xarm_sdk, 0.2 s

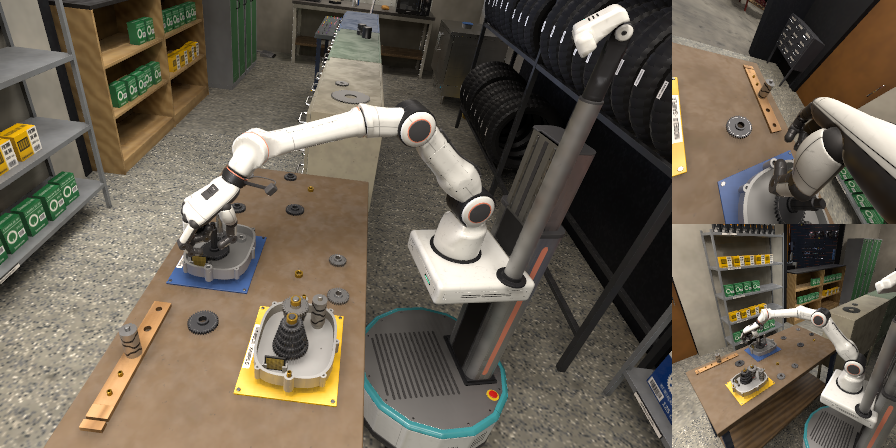R 829 139 130, 3 2 -100, 87 48 3, 22, tips 24 36 155, 24 97 156, 9 62 105, -14 57 94, -30 56 84. Base. Camera 703 1018 839, -18 -80 -57, -98 15 10
arm.set_servo_cartesian([828.8, 138.9, 130.3, 178.0, -0.2, 119.0])
arm.set_gripper_position(135)
arm.move_thumb(23.5, 36.3, 155.1)
arm.move_index(23.8, 96.5, 156.4)
arm.move_middle(8.9, 61.9, 105.4)
arm.move_ring(-14.4, 57.4, 93.7)
arm.move_little(-30.4, 55.9, 84.3)
base.move(0.0, 0.0, 0.0)

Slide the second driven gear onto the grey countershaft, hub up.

arm.set_servo_cartesian([830.7, 185.3, 105.2, 177.6, -0.3, 119.1])
arm.set_gripper_position(137)
arm.move_thumb(23.4, 36.4, 155.1)
arm.move_index(23.8, 96.4, 156.3)
arm.move_middle(9.2, 62.0, 105.2)
arm.move_ring(-14.4, 57.5, 94.0)
arm.move_little(-30.0, 55.9, 84.3)
base.move(-0.1, 0.0, 0.0)
